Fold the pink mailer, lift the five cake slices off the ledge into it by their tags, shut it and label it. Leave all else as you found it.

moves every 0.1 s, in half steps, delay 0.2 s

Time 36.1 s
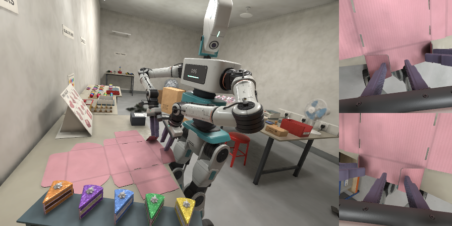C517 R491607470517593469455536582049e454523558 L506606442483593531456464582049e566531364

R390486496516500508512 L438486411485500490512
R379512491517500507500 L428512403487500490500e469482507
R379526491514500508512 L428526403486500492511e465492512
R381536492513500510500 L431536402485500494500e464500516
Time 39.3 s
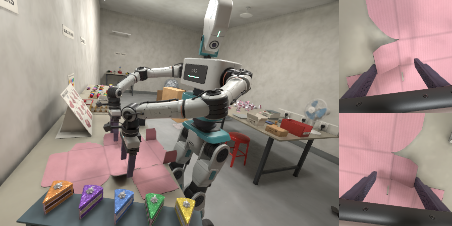C517 R432613459506599488453514587101e452522533 L466613398493599512452486587100e541527376

R536516435468500483467 L464516563531500519465e503532508
R530542445478500489500 L469542557521500512500
R522550459490500494500e512532470 L478550541
R514542475 L486542525504500501500
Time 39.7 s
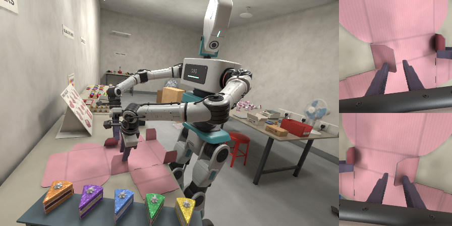C517 R440612445519592465456540581040e453526536 L458611412481592535456460580039e543531375

R506520490500500500503 L494520510500500500503
R499466504507500505500 L501466496493500497500
R493416512512500509509 L509416488487500495509
R494400526515500510500 L520402482486500492500
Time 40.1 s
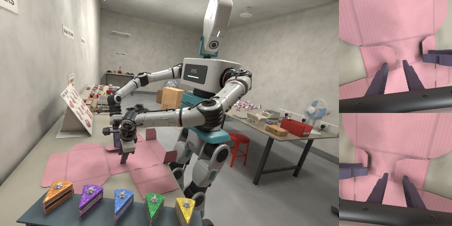C517 R442618441520591464457541580040e455531531 L456618416481591536456459580039e540536380

R499416540516500508525 L535416477485500490517
R510450575517500507500e489448549 L566450468485500490500e536454463
R519484606517500507539 L600484459485500490513
R518506619516500508500 L611508451487500490500
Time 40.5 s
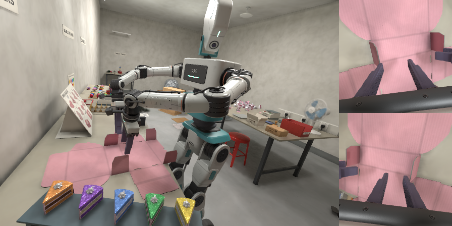C517 R441599448513596474454529584045e451519535 L461598412486596525454471584065e542525374

R510520618514500508512 L607522447487500490511
R500536616515500506500 L599538440487502490500
R492548615515498506510e513500565 L591548432487502490510e567498477
R488554613515498506500e515502560 L588552429487500490500e563498482
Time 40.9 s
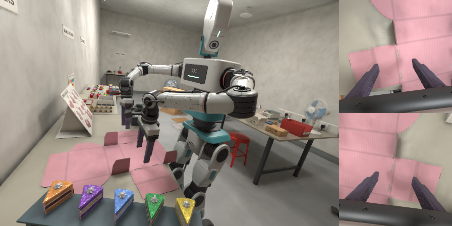C517 R444601474507599485453516587090e451513553 L485601401492599514452483586090e557521365

R488548603513500505500e516506553 L581548435488500493500e556502488
R492530564507500503500 L550530459493500495500
R496510520504500501500 L516510487
hold
